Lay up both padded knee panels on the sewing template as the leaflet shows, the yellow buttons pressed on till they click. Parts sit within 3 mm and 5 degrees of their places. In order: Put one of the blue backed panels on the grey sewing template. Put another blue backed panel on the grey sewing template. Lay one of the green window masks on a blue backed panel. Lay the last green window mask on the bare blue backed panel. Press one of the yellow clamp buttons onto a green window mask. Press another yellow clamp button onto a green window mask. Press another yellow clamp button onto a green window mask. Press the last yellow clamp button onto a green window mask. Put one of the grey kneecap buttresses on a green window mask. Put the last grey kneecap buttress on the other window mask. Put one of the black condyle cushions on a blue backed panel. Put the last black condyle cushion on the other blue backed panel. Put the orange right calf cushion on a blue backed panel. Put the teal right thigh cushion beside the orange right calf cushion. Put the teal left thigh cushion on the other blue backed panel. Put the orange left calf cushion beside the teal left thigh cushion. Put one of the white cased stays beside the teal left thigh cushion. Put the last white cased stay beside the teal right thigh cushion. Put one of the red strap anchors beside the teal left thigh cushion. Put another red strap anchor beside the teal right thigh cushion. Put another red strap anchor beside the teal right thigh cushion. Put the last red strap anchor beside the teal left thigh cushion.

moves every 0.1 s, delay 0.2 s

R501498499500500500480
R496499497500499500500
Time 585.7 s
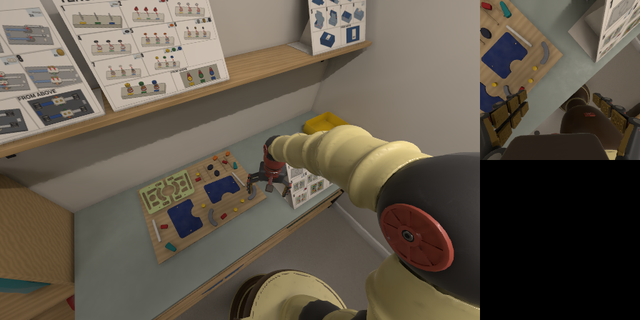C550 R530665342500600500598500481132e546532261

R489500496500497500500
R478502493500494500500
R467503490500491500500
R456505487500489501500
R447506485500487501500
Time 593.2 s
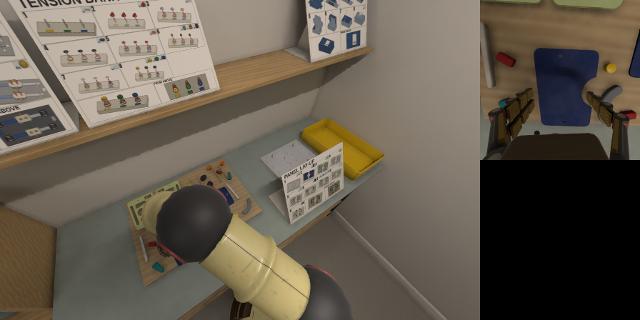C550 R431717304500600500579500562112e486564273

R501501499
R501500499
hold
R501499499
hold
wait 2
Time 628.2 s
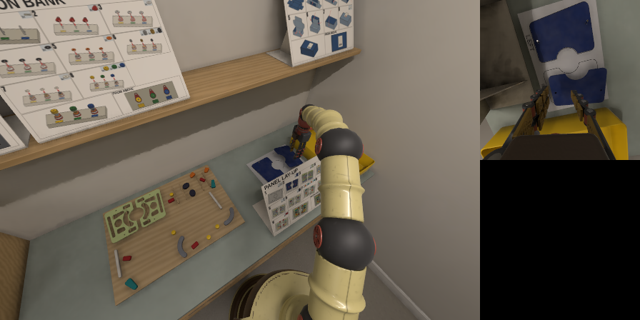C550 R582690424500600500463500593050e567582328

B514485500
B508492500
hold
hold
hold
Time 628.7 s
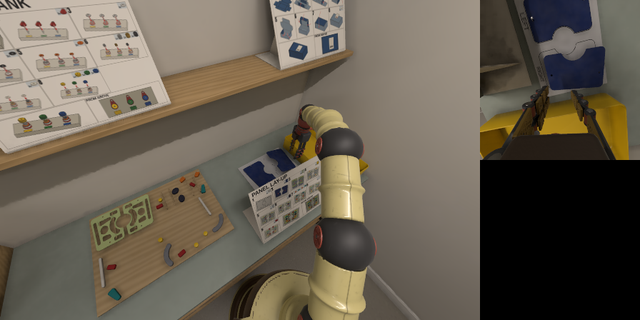C550 R581690424500600500463500593050e565582326

hold
hold
hold
hold
hold
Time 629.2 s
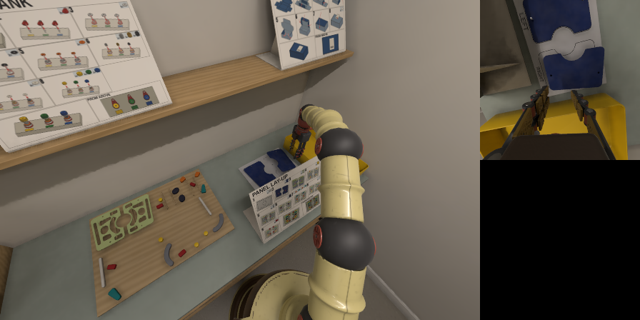C550 R582690424500600500463500593050e566582327

R499495499500504501540
R497492500499509502540
R495492502498517503540
R494496502497526504540
R493498503496534504540
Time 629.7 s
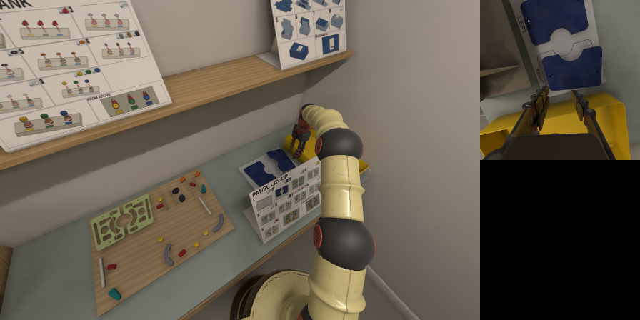C550 R581688425499600499469500595050e566582328

R492501503495539504540
R491503504494542503540
R491506503494542503540
R491509503493542503500
R491513502492541502500
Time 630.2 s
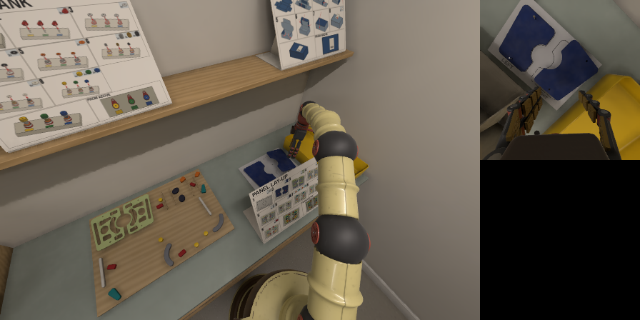C550 R577689427490599494529508595087e567589331

R492519502492537502500
R493523502493531502500
R495526501495522502500
R496526500497513501500
R498521499499506501500
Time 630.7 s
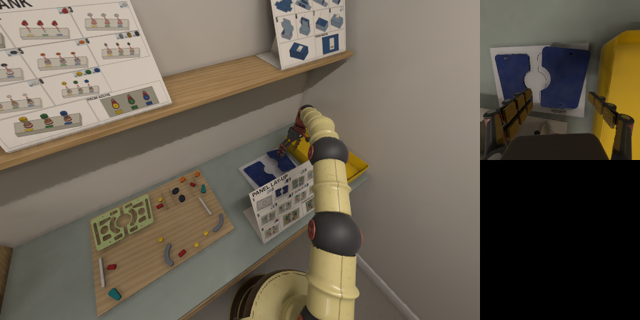C550 R572697429481598490582521553118e568599336

R499514498
R501505498500500500500
hold
hold
hold
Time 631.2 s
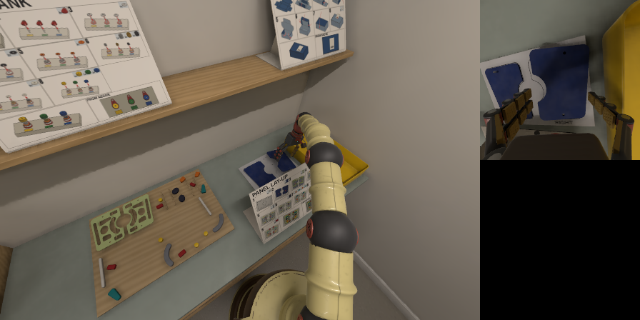C550 R571708430479597489588524541118e569606338

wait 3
R502503501501501500500
R503507504501503499500
R504509504
R502508503500502499500
R501508500
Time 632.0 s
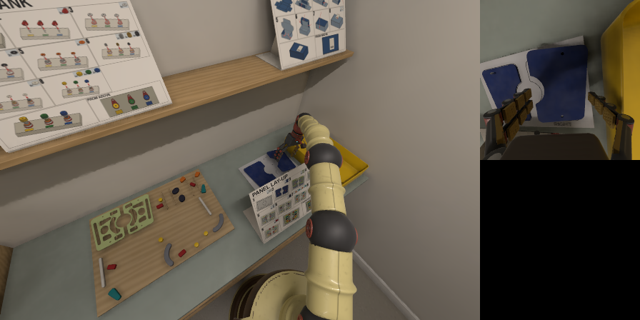C550 R572709431479597490589523540118e569609339

R499508498
R499508497
R500505498
R500502498
hold
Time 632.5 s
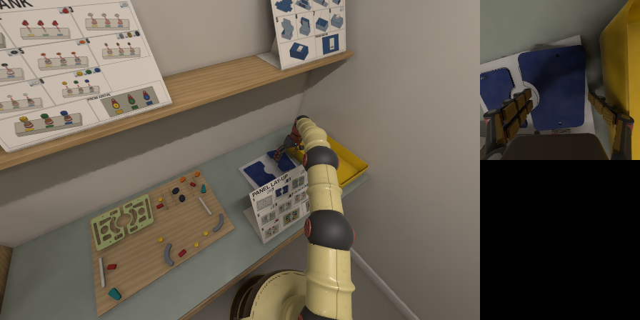C550 R572714432481598490590522538118e569612340

hold
hold
R501498498
hold
hold
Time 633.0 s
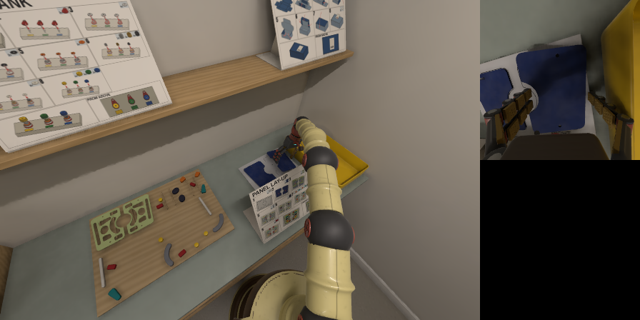C550 R571715432481598491590521538117e569613340

R501498498500500501479
hold
hold
hold
hold
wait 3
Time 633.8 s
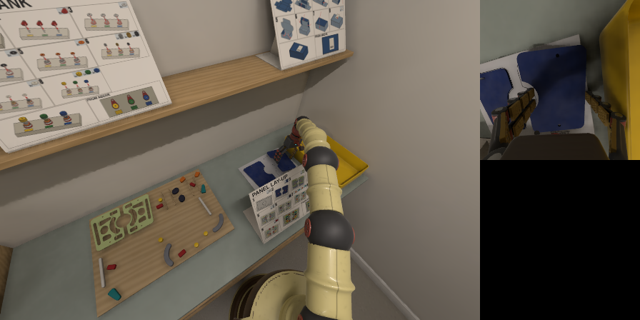C550 R572715432480598491590522538108e569613340

R499498497
R499496497
R499492497
R500487497501499499500
R498487494503498494500
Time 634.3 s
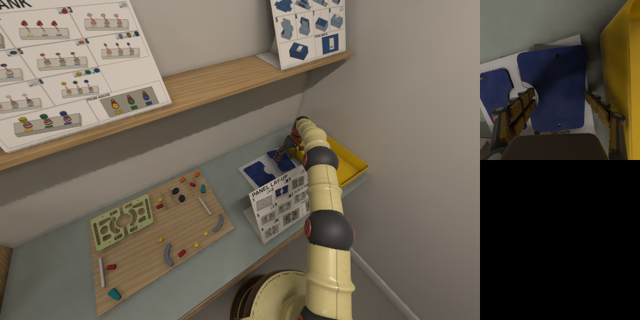C550 R571715432480598491590522538107e569612340

R494489487507495487500
R491494484508493484500
R493498487507495488500
R497503493503497493500
hold
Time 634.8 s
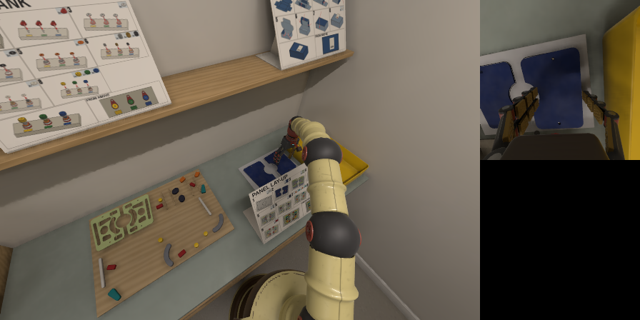C550 R569711428495600498589506545096e562596334

hold
hold
hold
hold
hold
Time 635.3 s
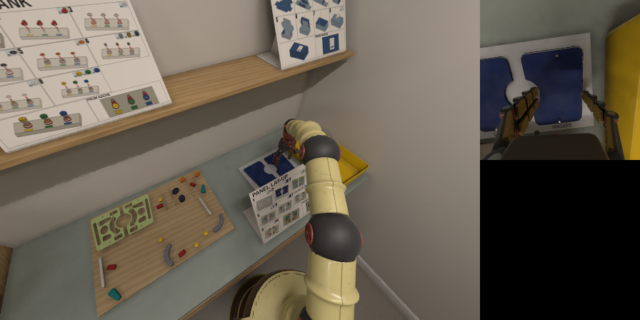C550 R569712427501600500588499547096e560594333

R501499499
hold
hold
hold
hold
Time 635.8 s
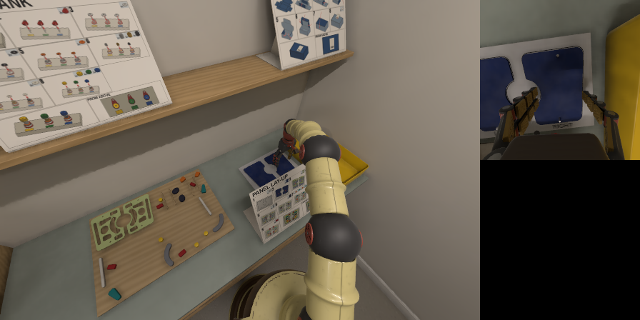C550 R569712427501600500588499547096e560594333

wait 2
R501495499500500500521
R501491499
R500486498
R498483497
R488481494500499500500
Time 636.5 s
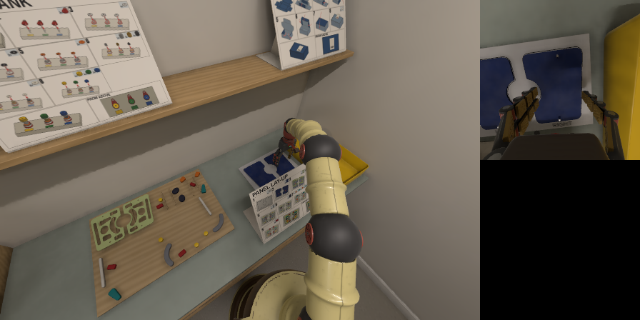C550 R569710427501600500588499547096e560593333

R476481489500498500500
R463483482500498500500
R453485479500498500500
R446488475
R442490474
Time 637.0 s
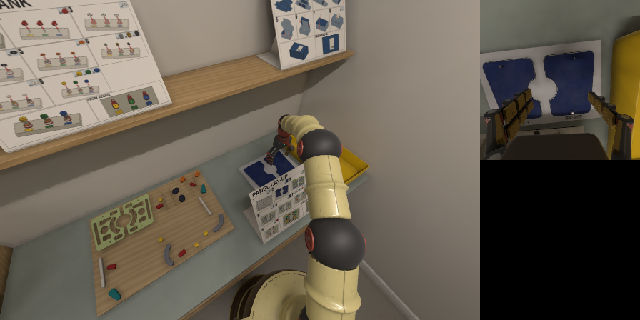C550 R557702422501600501587499549117e555585329

R441491473
R440493473
R440494473
R440495473
R440494473
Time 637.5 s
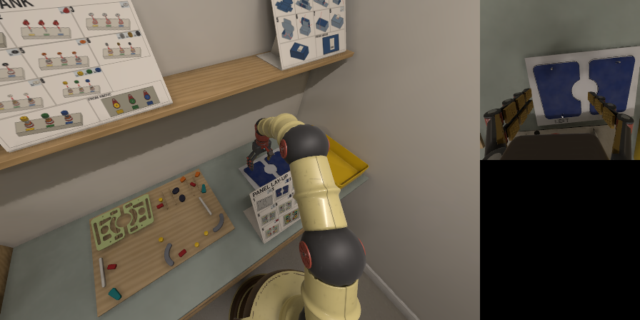C550 R526698409502600501587498550117e540574321

R440495472
R439496473
R439497473
R440497473
R440497473
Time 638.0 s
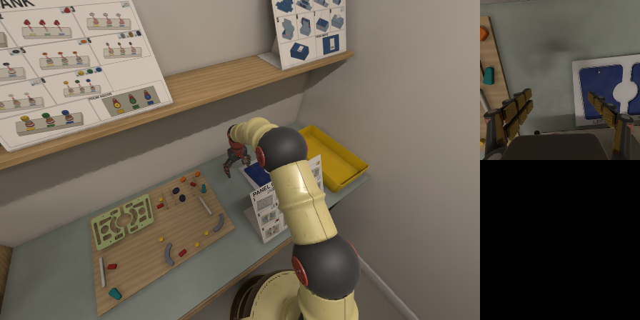C550 R492697394502600500587498550117e522569312

R440498473500500502500
R440498473
R440498473
R440499473
R440500473
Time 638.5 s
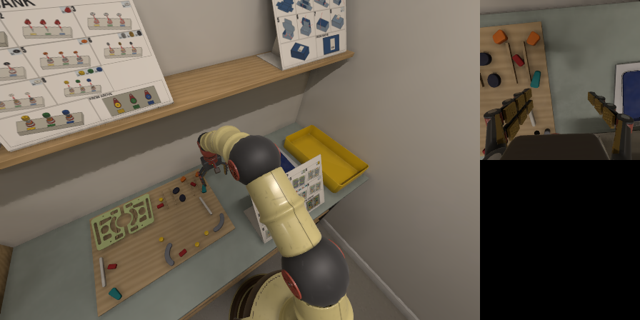C550 R460697380501600501587499549117e507570305

R440501473
R440500473500501501500
R440501473
R440501473500501501500
R440503473
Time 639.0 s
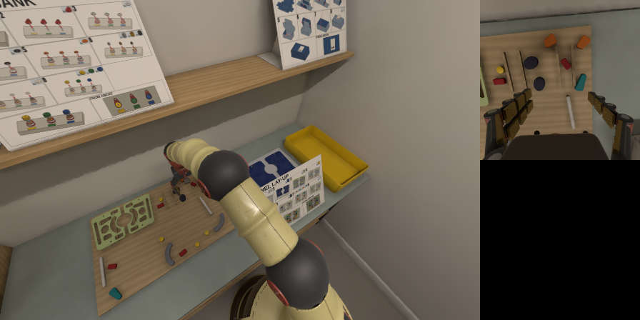C550 R432698368501600500587499549117e494575300

R440503473500501501500
R440505473
R440505473500502502500
R442507474
R447508476500501501500
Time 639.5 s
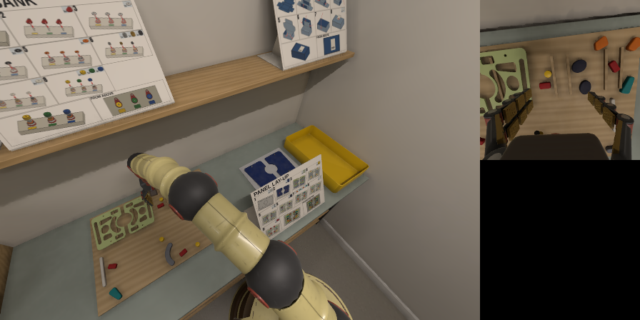C550 R400700354501600500588499547117e477587295

R453510478
R462511482
R471511486
R483510491
R492509494
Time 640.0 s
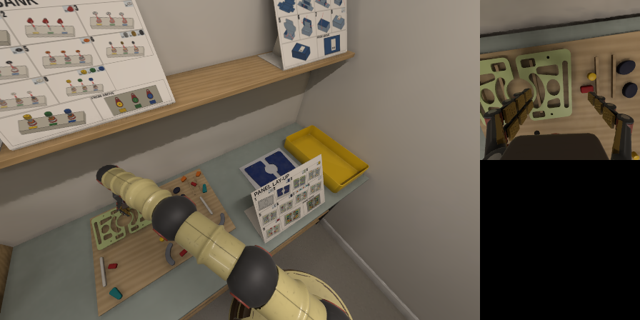C550 R376706343501600500589499546117e463607290

R498504497
hold
R502498498
hold
hold
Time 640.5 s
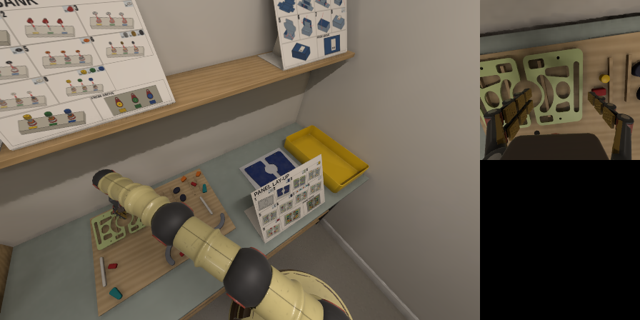C550 R371709342500600500589500546117e460615289

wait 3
R503501498500499501500
R504505497
R504507497
R503506497
R502506498
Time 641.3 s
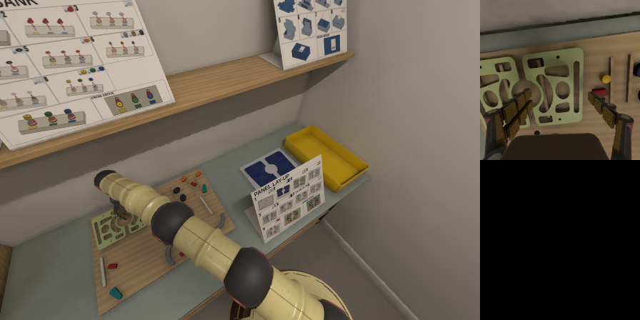C550 R372711341500600500588500547117e460614290

R502507498
R502506499
R502504498
R502501498
R501499498
